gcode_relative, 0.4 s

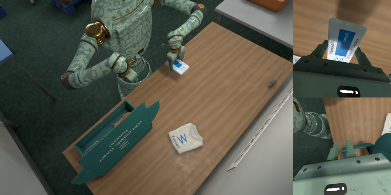R 405 -269 287, 0 34 -94, 100 -1 0, 25. L 449 43 141, 14 0 -99, 2 100 0, 85. Base. Camera 916 -587 1128, -39 29 -87, 71 70 -9

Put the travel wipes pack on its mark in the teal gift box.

T1 G91 G1 X0.0 Y0.1 Z0.0
T2 G91 G1 X0.1 Y0.4 Z-0.1 A0.0 B0.0 C0.0 S82.1
M100 (base) -6.4 -11.0 0.0
